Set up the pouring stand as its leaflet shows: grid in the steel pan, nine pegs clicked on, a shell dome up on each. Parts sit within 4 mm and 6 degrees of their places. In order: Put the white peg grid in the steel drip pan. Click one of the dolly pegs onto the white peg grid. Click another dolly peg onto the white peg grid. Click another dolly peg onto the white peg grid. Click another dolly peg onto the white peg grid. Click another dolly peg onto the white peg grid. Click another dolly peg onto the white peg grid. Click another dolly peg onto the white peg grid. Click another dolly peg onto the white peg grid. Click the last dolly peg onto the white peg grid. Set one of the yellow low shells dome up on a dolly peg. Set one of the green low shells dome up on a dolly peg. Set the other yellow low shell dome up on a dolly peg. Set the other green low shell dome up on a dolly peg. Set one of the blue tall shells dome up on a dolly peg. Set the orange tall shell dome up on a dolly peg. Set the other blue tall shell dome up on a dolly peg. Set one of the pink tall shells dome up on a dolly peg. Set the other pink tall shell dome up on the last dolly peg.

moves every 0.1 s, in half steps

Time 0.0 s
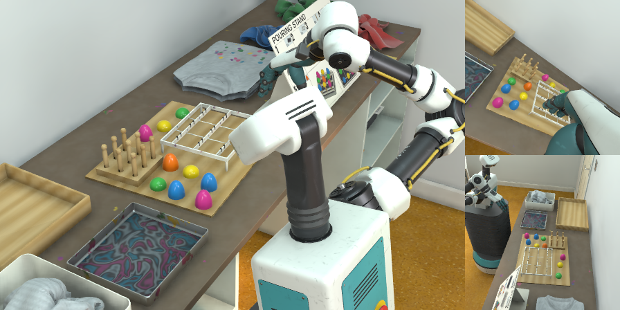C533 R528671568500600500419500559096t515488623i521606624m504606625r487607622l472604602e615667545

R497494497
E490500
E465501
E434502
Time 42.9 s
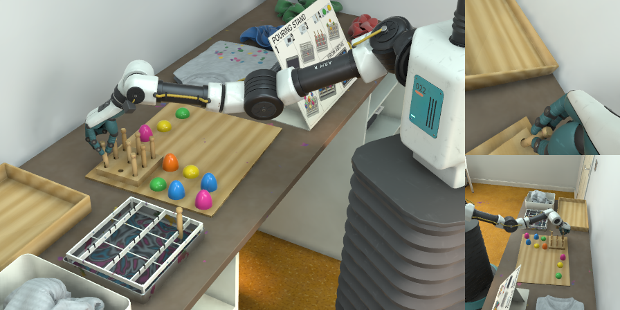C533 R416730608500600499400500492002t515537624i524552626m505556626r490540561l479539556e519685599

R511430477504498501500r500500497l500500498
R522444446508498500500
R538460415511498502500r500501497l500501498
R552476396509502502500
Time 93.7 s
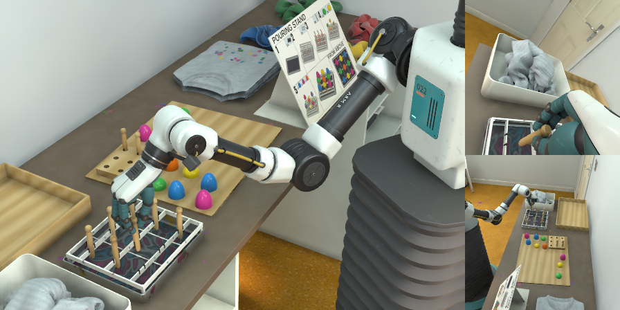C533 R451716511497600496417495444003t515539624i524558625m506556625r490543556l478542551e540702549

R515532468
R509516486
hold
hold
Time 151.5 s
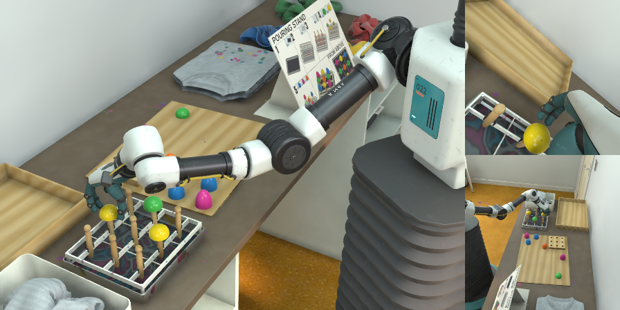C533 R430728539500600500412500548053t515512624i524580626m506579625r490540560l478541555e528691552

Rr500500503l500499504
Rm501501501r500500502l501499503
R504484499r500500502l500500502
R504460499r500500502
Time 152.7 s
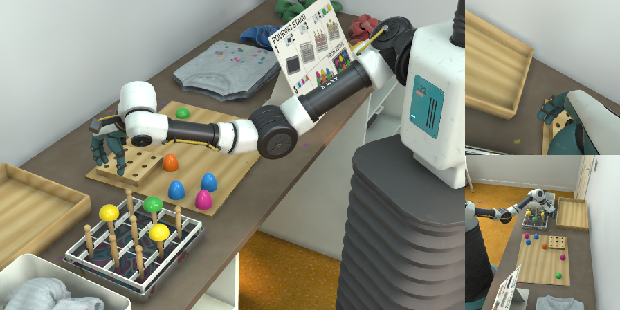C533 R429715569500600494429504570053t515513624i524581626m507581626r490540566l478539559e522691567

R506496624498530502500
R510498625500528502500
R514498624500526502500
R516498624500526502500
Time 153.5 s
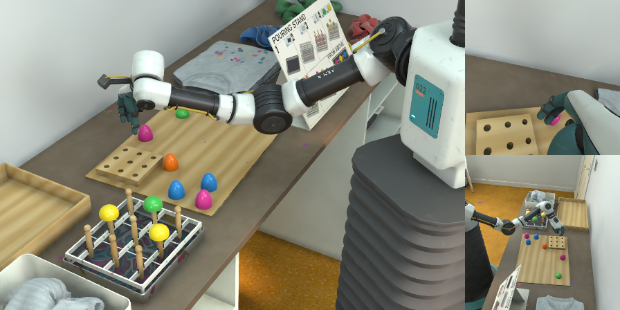C533 R434716618495600496457501590053t515513624i524581626m507581626r490540566l478539559e524693598

R529506618506512501500
R531510618508512500500
R535516615508510498500
R536520615506508499500
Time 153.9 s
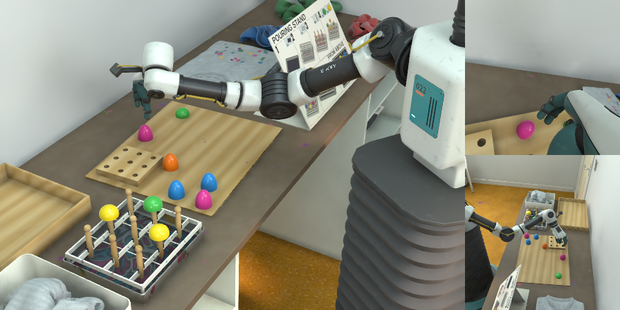C533 R439719641496600501464497593053t515513624i524581626m507581626r490540566l478539559e529693614

R542528613503506497500
R545532609503504497500
R549538608501504496500
R553540605499504496500
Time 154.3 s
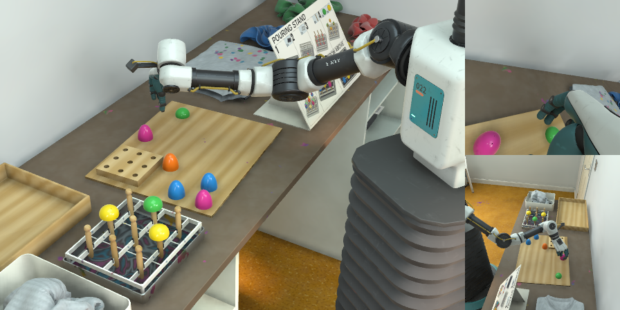C533 R448726663498600503467496594053t515513624i524581626m507581626r490540566l478539559e538690630

R553542599499504496500
R553542588498506498500
R547542571496506499500
R536540551
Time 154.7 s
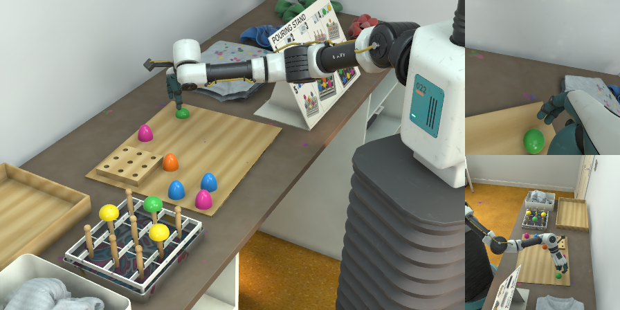C533 R458735681500600501471499596053t515513624i524581626m507581626r490540566l478539559e546684641

R523530528
R513516511500502500500
hold
hold
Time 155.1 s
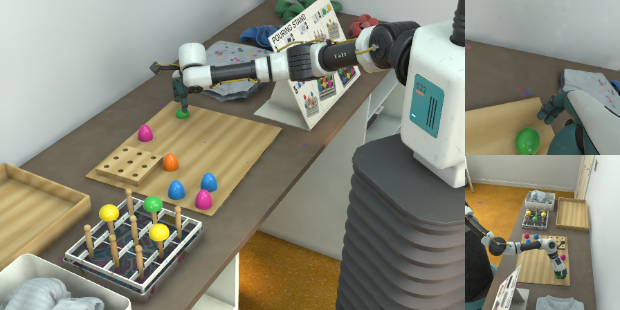C533 R460740685500600500472500596053t515513624i524581626m507581626r490540566l478539559e548685643

hold
hold
R503510497500498500500
R503524495
R503532495
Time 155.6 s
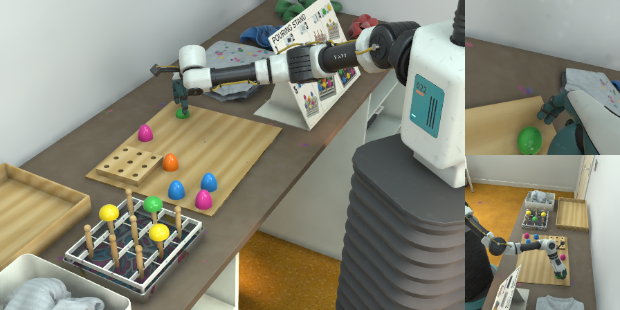C533 R460742685500600500471500596053t515513624i524581626m507581626r490540566l478539559e548686641

R501528496
R503518497
hold
hold
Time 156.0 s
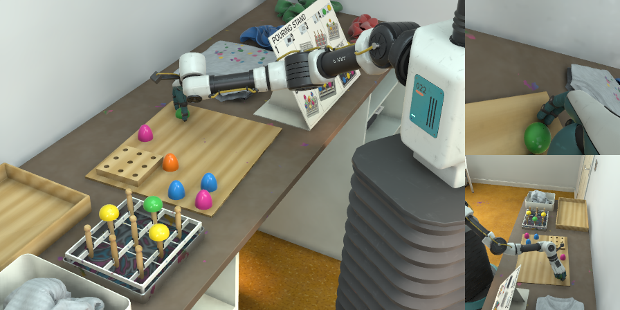C533 R460747684500600500471500596053t515513624i524581626m507581626r490540566l478539559e547689638

hold
hold
Rm499500500
R504494499
Rm499500499
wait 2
Rt500505500i500495500m501496501
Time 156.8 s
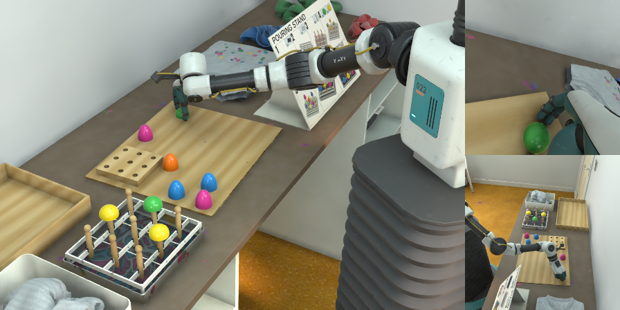C533 R460747685500600500471500596053t515513624i524581626m506580625r490540566l478539559e547689639

hold
Rt500505500i500495499m500496500
Rt500504500i500494500m500494500
Rt500504500i500495500
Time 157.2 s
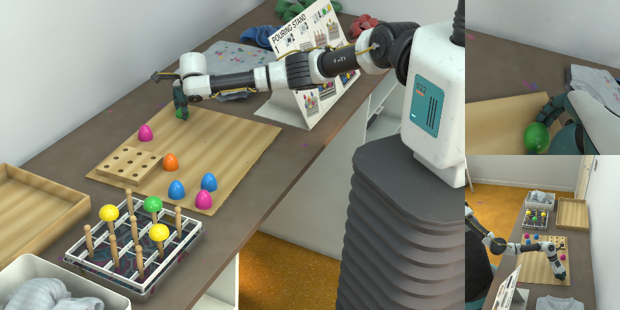C533 R460747685500600500471500596042t515518624i524574625m506575625r490540566l478539559e547689639

Rt500504500i500496500m500495500
Rt500499500i500499500m500494500
Rt500502500i500498500m500499500
Rt500507499i500496499m500498499r500500499l501500499
Rt500512498i499495499m500497498r500500497l501500497
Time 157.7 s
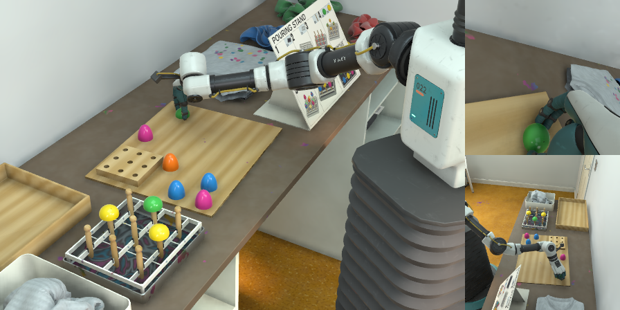C533 R460747685500600500471500596037t515519625i524571626m506571626r490540566l478539559e547689639

R504492499t500509498i499496499
R504474499t501509499i499495499m500496499r500500497
R503452495r500500497l500500498
R496440474500502500500t501508499l500500498
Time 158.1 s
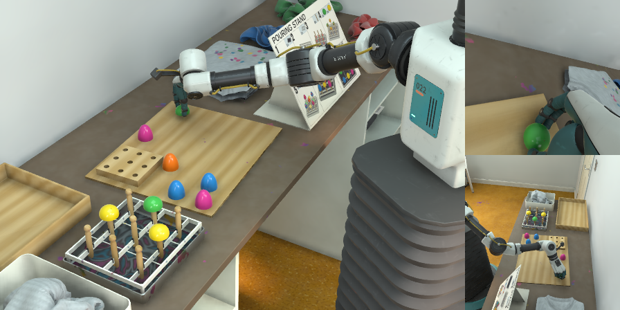C533 R460743685500600500471500596034t515521624i523570625m506570625r490540562l479540556e548686641

R490442449500502498500m500496499r500500497l500501498
R481454418497502497500t500508498i500495499r500500497l501501498
R474466397497504495500t501510498i500494499m500495499l500501498
R470474386t501511498m500494499r500501498l500501498
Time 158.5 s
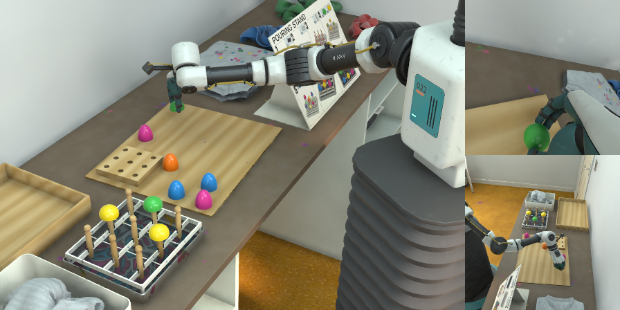C533 R457734671502600499473501596033t515522624i524570625m506570625r490540559l479541553e545688638

R467472384497502497500i499494499
R468468388l500501498
R470464388496500499500r499501499
R471460390496498499500
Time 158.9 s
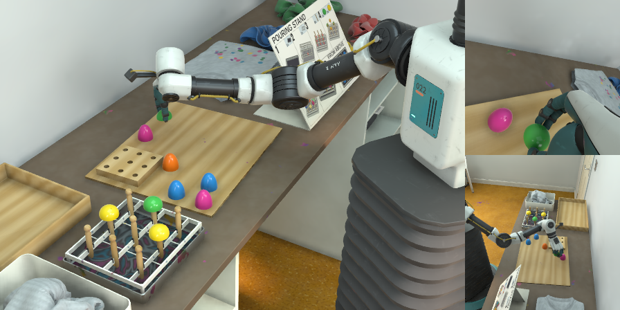C533 R450729649503600497474503596032t515522624i523569625m507569625r490541557l478542551e535694622

R471456390496496499500
R472452394496494499500r500502499
R474450393496494501500
R475446393496492501500
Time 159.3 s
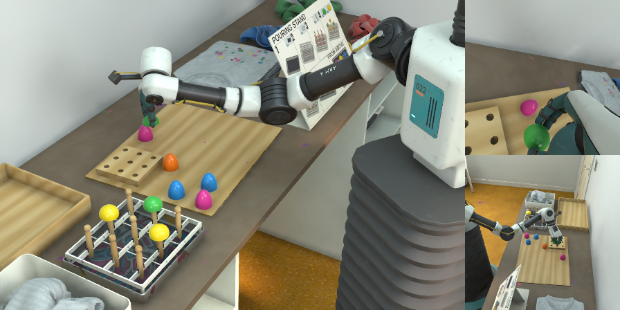C533 R443720628504600495471506595032t515522624i523569625m507569625r490543556l478542551e527694605

R478448394498490500500
R477450392498488500500
R477452390498486502500
R479458388498484502500
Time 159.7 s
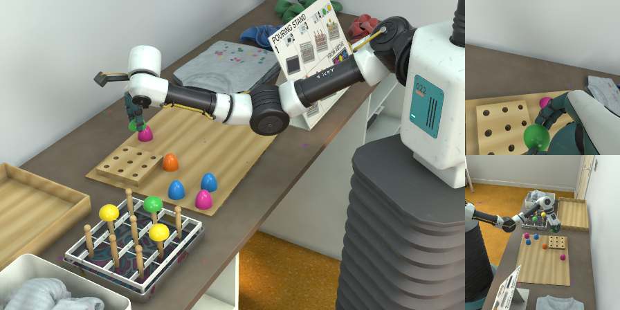C533 R438711607504600494463507593032t515522624i523569625m507569625r490543556l478542550e521691589

R482464387498482502500
R484472385498478502500
R483480383500476502500
R487490380502476502500
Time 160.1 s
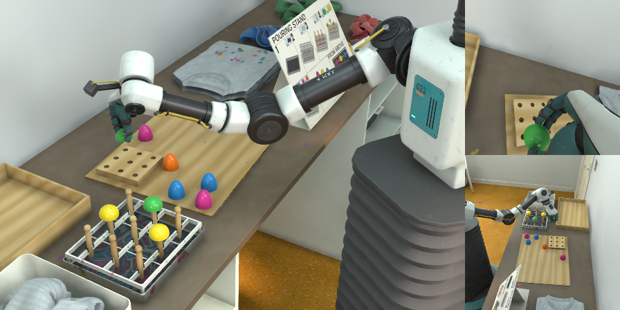C533 R433706585503600494451507587032t515522624i523569625m507569625r490543556l478542550e519687574

R491496379502474502500
R495504380503474503500
R497508380503474503500
R501514381503474503500
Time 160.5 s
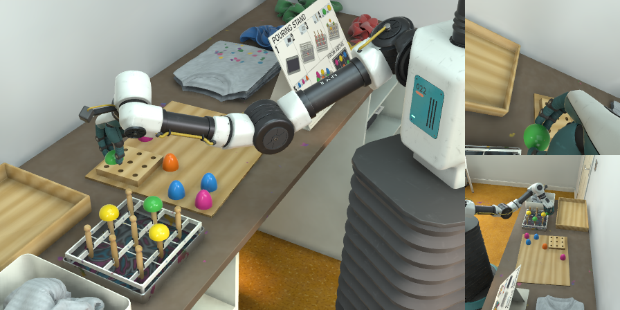C533 R431707561503600497437505577032t515522624i523569625m507569625r490543556l478542550e520684559

R505514380501472504500
R512520382501472504500
R516520383501472504500
R520526383503472503500
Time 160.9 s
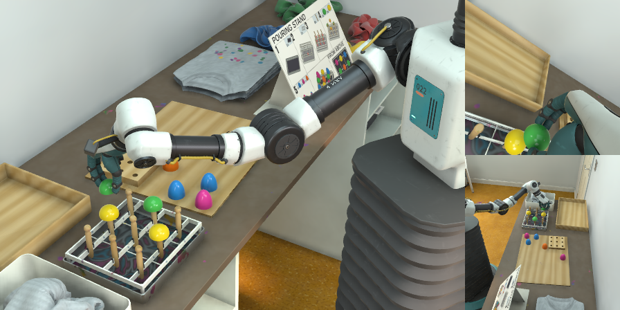C533 R432711538502600498423502564032t515522624i523569625m507569625r490543556l478542550e525683547

R523528386503472503500
R525534396500476502500
R525540412498478502500
R517546447
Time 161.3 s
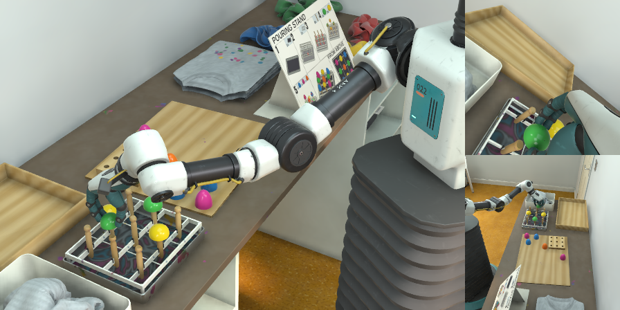C533 R436718518501600500413501550032t515522624i523569625m507569625r490543556l478542550e530682539

R509548477
R503532497500498500500
hold
hold
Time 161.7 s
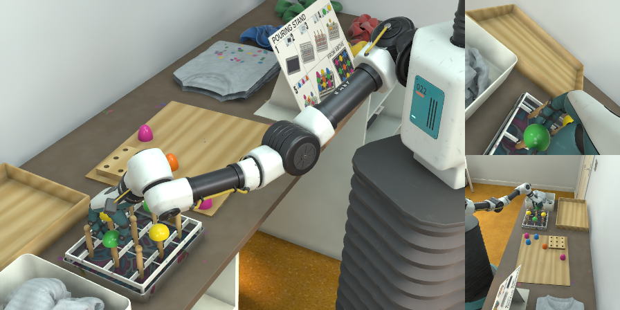C533 R437725515500600500412500547032t515522624i523569625m507569625r490543556l478542550e531683538

R504496499
Rt500511498i500495499m499495498
R504500499
R504504501
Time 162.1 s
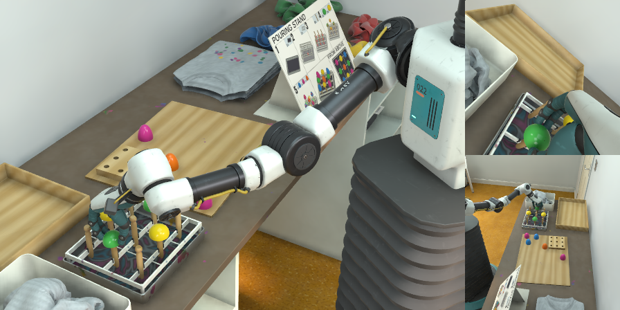C533 R437726515500600500412500547031t515523624i524569625m506569625r490543556l478542550e531683538

R504506501
R502506500
R502504500
hold
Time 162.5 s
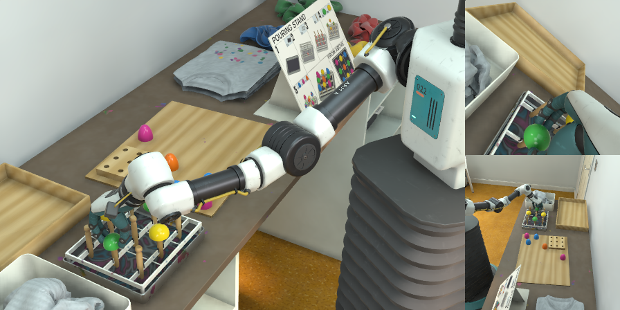C533 R437728515500600500412501547031t515523624i524569625m506569625r490543556l478542550e531684538

hold
hold
Rt500505499i500498499m500498499
Rt500499500i500499500m500499500
Rt500498500i500502500m500502500
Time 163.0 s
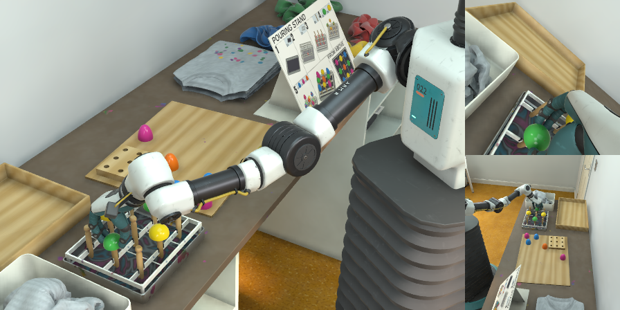C533 R437728515500600500412500547033t515522624i524569625m506569625r490543556l478542550e531684538

Rt500496500i500504500m500504500
Rt500491500i500511500m500511500r500499502l500499501
Rr500497503l501498505
Rt500495500r500498506l500499504
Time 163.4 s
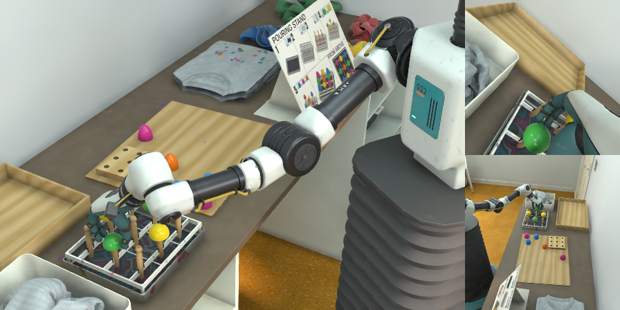C533 R437728515500600500412500547050t515514624i524578625m506578625r490542558l478541552e531684538

Rt500499500r500499504l501498504
Rt500501500l500499504
Rr500500502l501499504
R504484499r500500502l500500503
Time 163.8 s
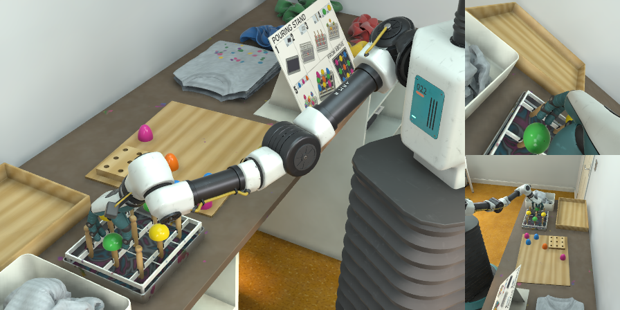C533 R437728515500600500412500547052t515513624i524580625m506580625r490540562l478539558e531684538

R504462499r500500502
R501442506498500500500r500500502
R501430520496498499500r500500502
R500432547493492495500r500500502
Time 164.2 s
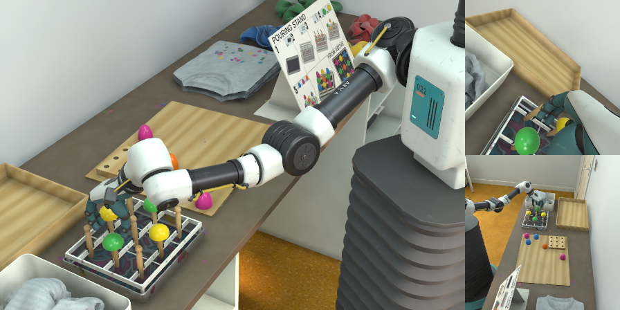C533 R437719516500600498412501547052t515513624i524580625m506580625r490540565l478539559e531683539

R503442575488484492500
R506456599487476495500
R513470612485470499500
R522482616491464504500
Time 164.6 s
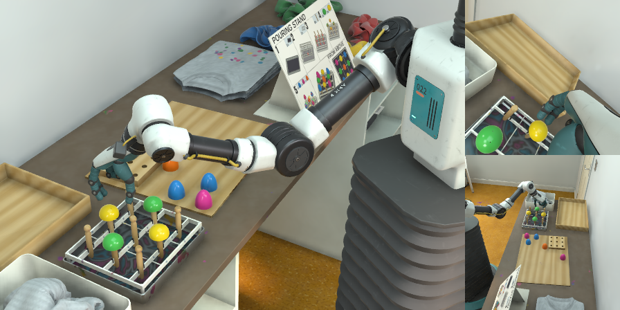C533 R438710534504599490406507534052t515513624i524580625m506580625r490540566l478539559e530693551

R529490617496464509500
R534500613501464512500
R539510608505464513500
R542522605509464512500
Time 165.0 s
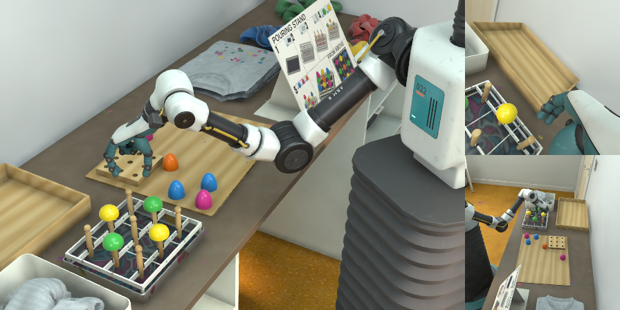C533 R444711556499600490400500510052t515513624i524580625m506580625r490540566l478539559e534706575

R547534600513464511500
R550546593512464508500
R556556582511462504500
R557560569508462498500
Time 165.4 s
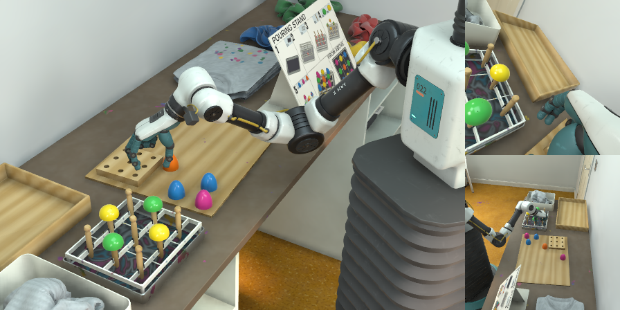C533 R453720575495600498401495484052t515513624i524580625m506580625r490540566l478539559e545711605

R557564553505466495500
R550562538503472493500
R538556524501482494500
R524540513499490496500
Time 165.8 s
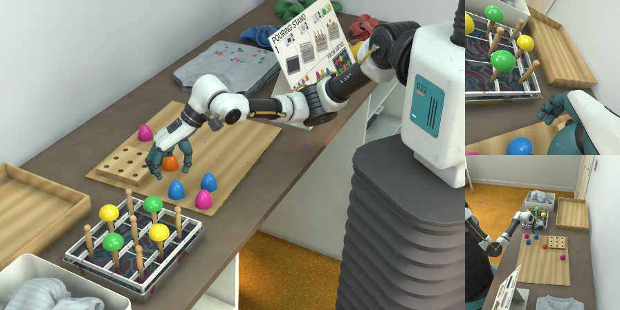C533 R463732583499600500406499465052t515513624i524580625m506580625r490540566l478539559e555706627

R509520504
hold
hold
R502498500
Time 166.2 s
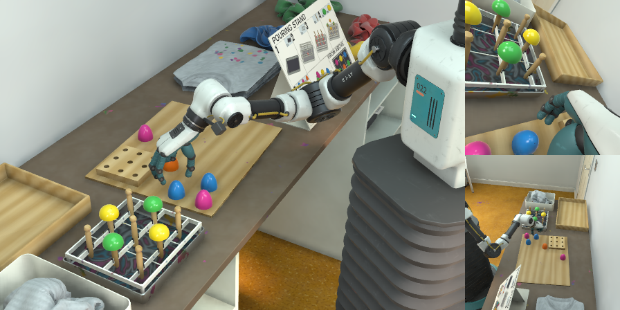C533 R464735584499600499407499464052t515513624i524580625m506580625r490540566l478539559e557706628

R502498500
R502498500
R500510500502500500500
R498526500
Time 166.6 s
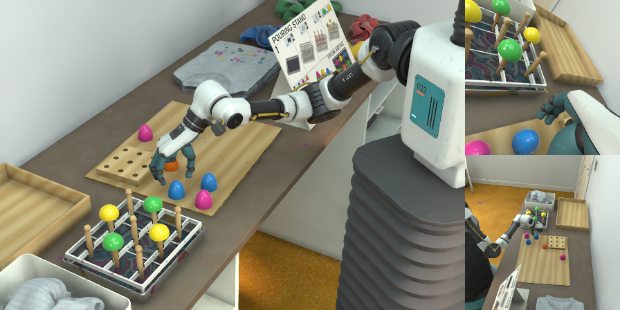C533 R464737584500600500407500464052t515513624i524580625m506580625r490540566l478539559e557706628

R500538500
R500538500
R502536500
R502534498
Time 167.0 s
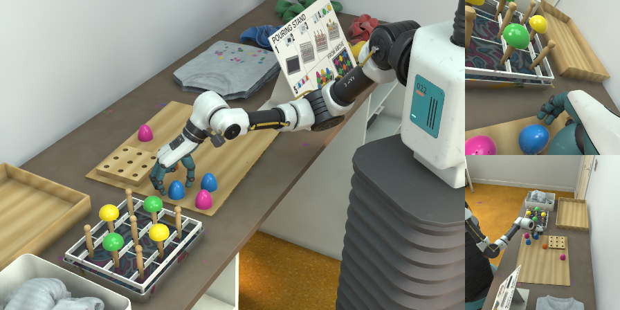C533 R464745585500600500407500464052t515513624i524580625m506580625r490540566l478539559e559710625

R502524498
hold
R502498500500498500500
hold
